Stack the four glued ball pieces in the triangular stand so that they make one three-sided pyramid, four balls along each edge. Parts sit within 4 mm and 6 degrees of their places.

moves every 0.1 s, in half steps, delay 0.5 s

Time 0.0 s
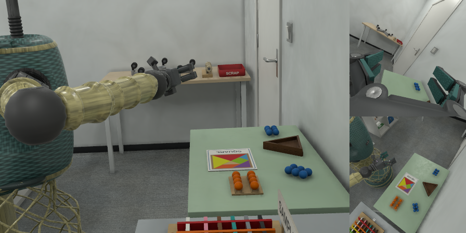C516 R500566615532507595591471472112e431552452

hold
R513500504
R532502509
R546506509500500498500
R563518488494500491500
R573528464489500482460
R554528461478498467460
R529526469467498457461
R515520477462498454500e487448506
R511518482463498459500e489442510
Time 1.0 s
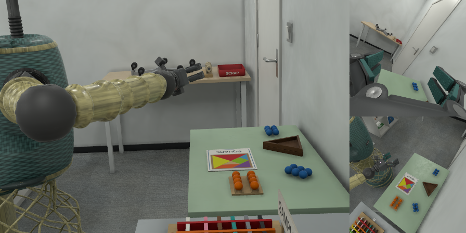C516 R510568614532508595590467472112e436550454

R511518482462498466500e491420520
R510518484460496468500e490404526
R509520482452494465500e491378542
R513522478441490463500e490348562
R514524473435486464500e491338583
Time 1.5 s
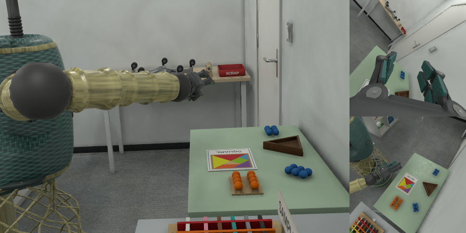C516 R519575606534522591572431489064e434538455

R513528469432480467500e491344597
R513528467430476469500e495356606
R515526467431472473500e500370613
R515526465429468477500e506390612
R514528463428464481500e512408610
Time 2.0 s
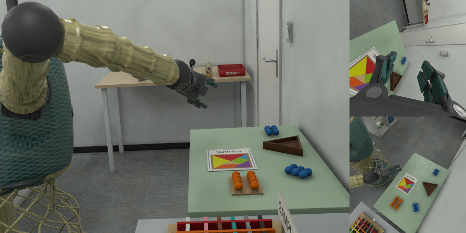C516 R522581599540550577544416533064e431505468

R514526463429460485500e519426606
R514524463430458491500
R514524463431454497500
R514522463432452503500
R514522463435452511500e547484577
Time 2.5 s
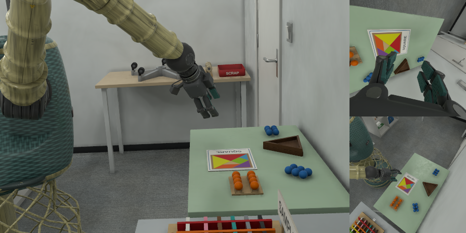C516 R526587590539579548511444582064e430478490

R517520465436450517500e553494574
R517520465436450521500e558498580
R517520467439450526500e562504583
R515520469441452534500e567512584
R518522471443454538500e571520586
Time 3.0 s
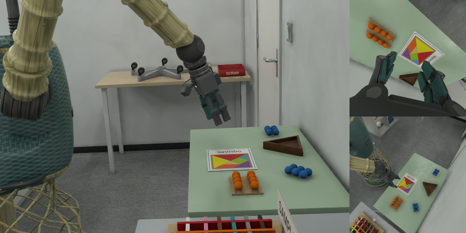C516 R531593578531595501465510593064e439464518

R518524475446454543500e573528585
R518526477449456549500e574536583
R518530475454456554500e569538588
R520534472463456557500e563542573
R516538475475464547500e553544540
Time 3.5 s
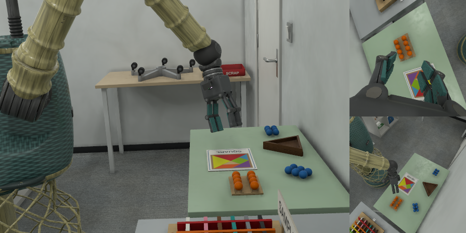C516 R536598567515589458422537551064e456465539

R510542476488478526500e538536512
R503534481496490511500e524524500
R499516492
hold
hold
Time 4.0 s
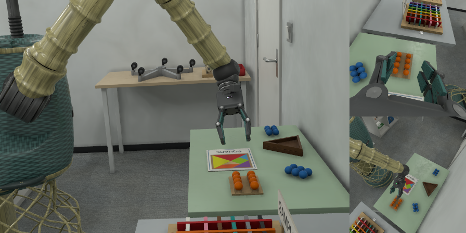C516 R542606559500571430400505504064e473476557

hold
R497518492500502500470
R493536485
R493548481500502500500
R493550481500502500500e524528496
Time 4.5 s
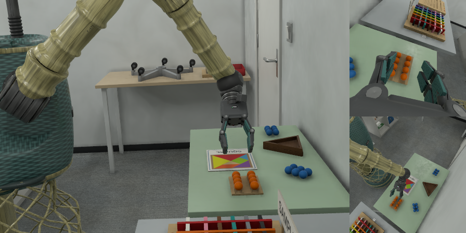C516 R542611557500570429400500500064e476479557

R493548481500504500500e523530494
R495546483e522528496
R498536486e518522499
R499526492e512516500
R499512496e506510499
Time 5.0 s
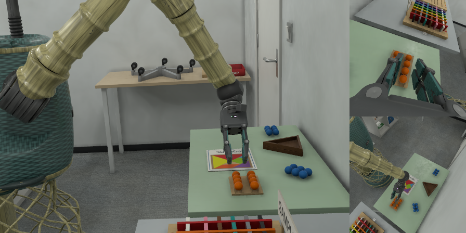C516 R541620553499570428400500502034e480483557

Re502504500
hold
R498500502500500500466
hold
R500500500
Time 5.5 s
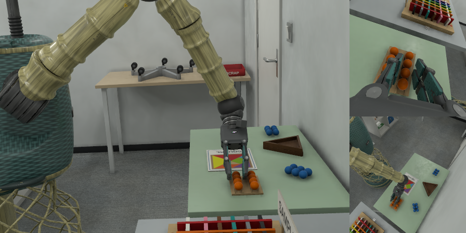C516 R541629550498570428400500503034e484489557

hold
hold
hold
hold
hold
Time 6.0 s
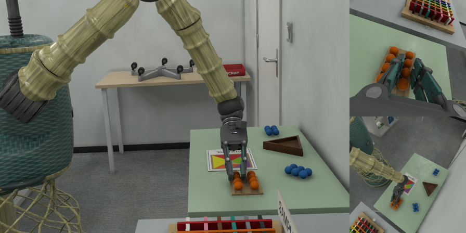C516 R541629549498570428400500503024e484489557

R500474502
R505448507e477472494
R518430525500502498500e476470502
R536426545497502494500e483476519
R555438566497504492500
R566458580498504488500
R571476588498504486500e521520567
R571484590498504486500e525530569
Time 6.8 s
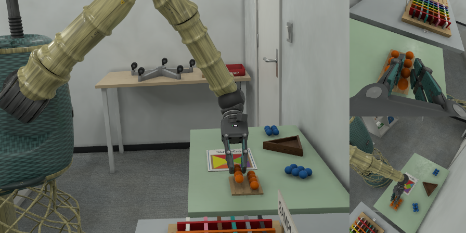C516 R542620552498570429400501503024e480484557

R573490587498504486500e528536570
R573494587498504486500e528542572
R573500589498504486500e528548572
R573506589500504486500e528554572
R573508589500504486500e528560572
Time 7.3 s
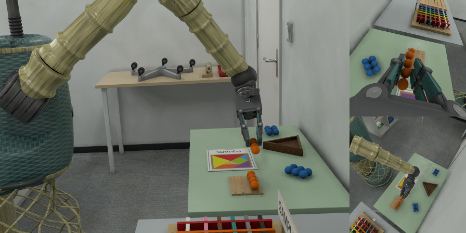C516 R560609573502568427401511508024e483486572

R573512589497502484500e528568572
R573518587497502484500
R571524586500502486500
R566532580500502486500
R558538570498502488500
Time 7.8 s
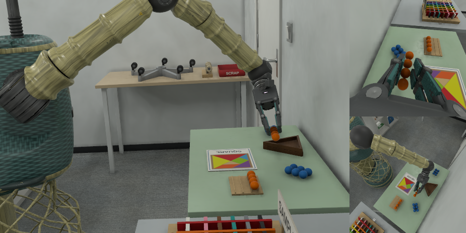C516 R578608595506567426403522512024e490497588

R542542546499500492500
R524540524
R510522509
hold
hold
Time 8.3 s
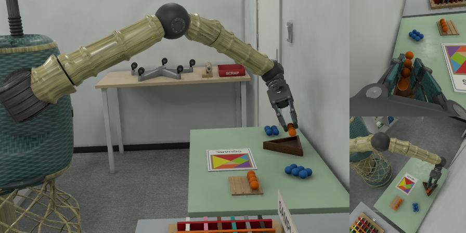C516 R599616621511565425407534516024e498525611

hold
R491508493e504496489
R484516488
R486520490
R493522495
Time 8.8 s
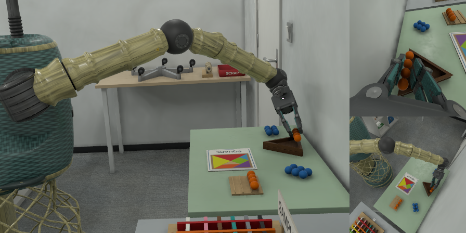C516 R602621624513565425408536515024e499533615

R496520499
R498514498
hold
R500506500
hold
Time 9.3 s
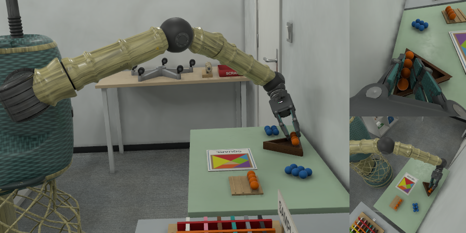C516 R600625622513565425408536515024e500532613

hold
R500504498
R500502498500500502510
R500502498500500502508
hold
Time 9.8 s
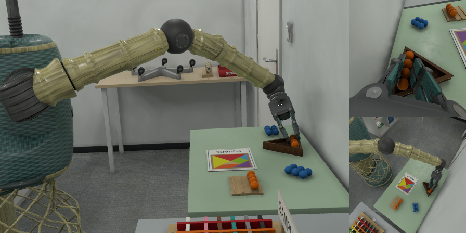C516 R599627622513565425408536515024e500533613

hold
R498496500
R489476506
R480454513500496500540
R472448529505474507540
R471454543509450515540e470404477
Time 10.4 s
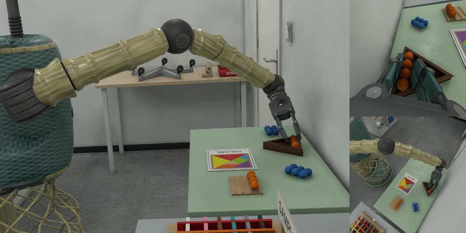C516 R599627622513565425408536515032e500532613

R474468553507434519533e469408471
R479482556503426518500e471422470
R480492562500424514500
R480496564498424512500
R482498564493424507500e475454486
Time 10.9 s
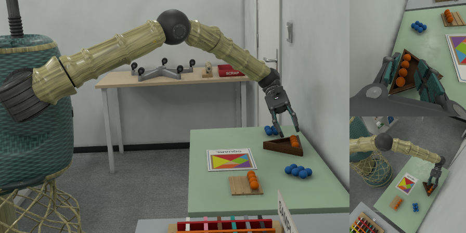C516 R595618627521567429405532503071e494516611

R483502568488422504500e478462491
R483506568484424499500e477468506
R485510567483426495500e477476518
R486516565480430491500e480486526
R488522561482436487500e488498526
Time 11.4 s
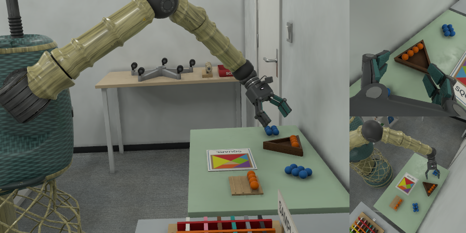C516 R589614644553572455423518439091e487499606

R495530545486456490500
R501532530493476495500
R505520517
R503506506500498498500
R500498500
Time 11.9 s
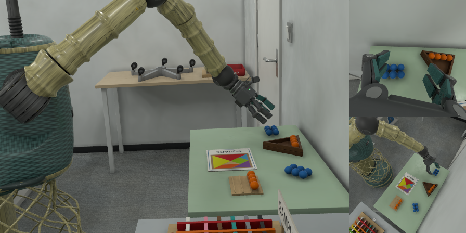C516 R584617662576564489482505402091e481493610

hold
R502504500
R512522498500504500500
R522540498500508500500
R522544498
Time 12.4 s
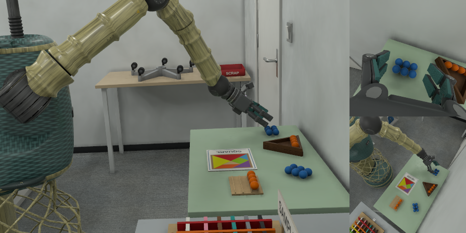C516 R584622668579561499499500400091e482497613

R516534499500502500500e519532503
R506516499
R502504500
hold
hold
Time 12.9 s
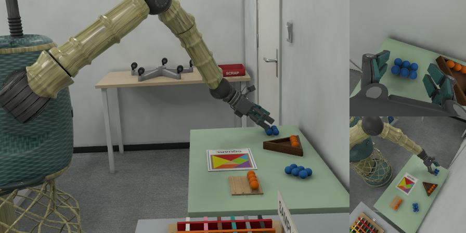C516 R587628668579561496495500400091e485503616

R498500500500500500460
R498500500500500500460
R500498500500500500460
R500500500500500500460
R500500500500500500490
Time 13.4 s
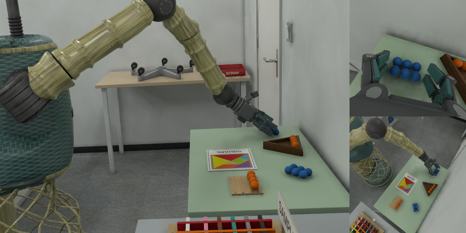C516 R589632668579561496495500400091e487505616

R500500500500500500490
R500500500500500500490
hold
hold
hold
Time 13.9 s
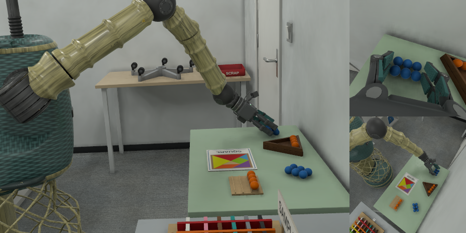C516 R589632668579561496495500400076e487505616

hold
R500474498
R499448496504504499500
R501436484524518498500e493462457
R503442469544534497500e508470428
R507456458558544497500e516480414
R505470457564548498500e522492411
R503480455564550498500e524502409
R502486453564550496500e524510409
R504492453566550495500e523518407
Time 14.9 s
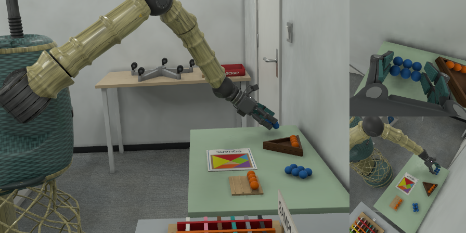C516 R589623666579561496489508401076e485500612

R502494453566550497500e523524407
R503496455564550498500e521528407
R503498457564552498500e520534412
R503502459564552506500e517536416
R504504461561552516500e511532419
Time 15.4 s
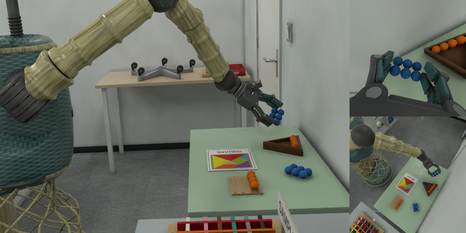C516 R590615653579561496448564443076e491499582

R502500463557552525500e506528428
R503500467552554532500e506530436
R503500469547556537500e508534448
R503500471543558538500e507534458
R504500473539560538500e509534470
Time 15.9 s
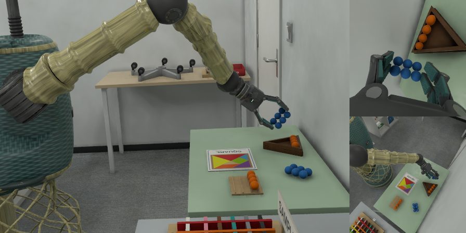C516 R591614640576565496437575519076e496507558

R504498473533562539500e511536482
R506500475527566538500e513536494
R508502476522568537500e515536506
R509504478516566536500e517534516
R509508478512558535500
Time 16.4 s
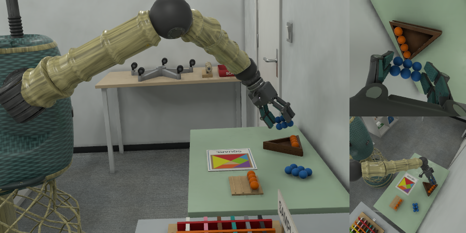C516 R592615631549587497448532579076e498516544

R509518480506540523500
R507526483502522512500
R502518489
R499504496500502500500
hold
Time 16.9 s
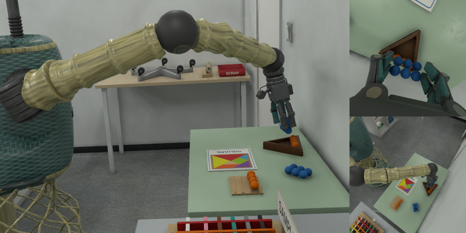C516 R594615624513599499501501600076e503526546

hold
hold
hold
R502510500
R504520499498500502500
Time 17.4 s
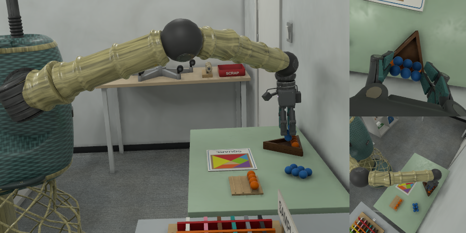C516 R595619620504600500517500599076e504529547

R504524499
R502520502
R500514500
R498510500
R500506500
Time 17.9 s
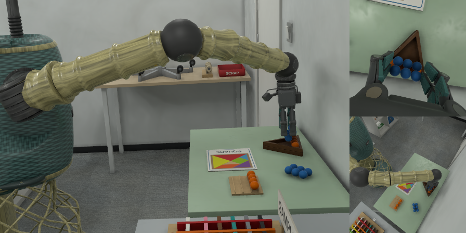C516 R596622620503600499516500599076e504530548

hold
R500500500
hold
R500500500500500500510
R500498500500500500509
